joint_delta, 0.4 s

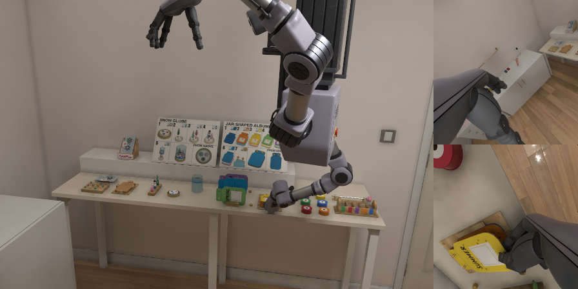R joints -34 9 93 -37 -45 -96, 234 -459 900, 57 -78 -26, -14 22 -97, 0, tips 15 41 123, 21 52 126, 5 52 124, -12 43 55, -28 40 51. L joints 25 136 69 -43 93 166, 293 484 1753, 0 0 -100, -100 0 0, 96, tips 15 12 123, 26 -105 124, 5 -106 125, -16 -106 122, -40 -102 103. Torso joints 754. Base. Camera -166 1358 1783, 35 -89 -29, -93 -37 2

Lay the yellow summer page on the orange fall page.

R496511521547489473500t502508497i499495498m500496499r500500500l500500500 B500500500
